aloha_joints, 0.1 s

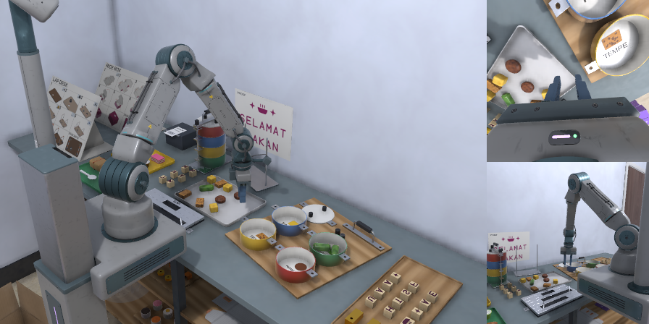R joints -19 41 -29 117 39 31 1, 507 -33 111, 1 0 -100, -63 -78 -1, 28. Torso joints 606. Base. Camera -634 -1107 1091, 64 60 -47, 69 -73 1
[-0.329, 0.724, -0.500, 2.040, 0.677, 0.536, 0.018, 0.26, 0.606, 0.000, 0.000, 0.000]

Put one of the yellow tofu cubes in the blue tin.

[-0.440, 0.717, -0.477, 2.069, 0.673, 0.506, 0.087, 0.26, 0.606, 0.000, 0.000, 0.000]
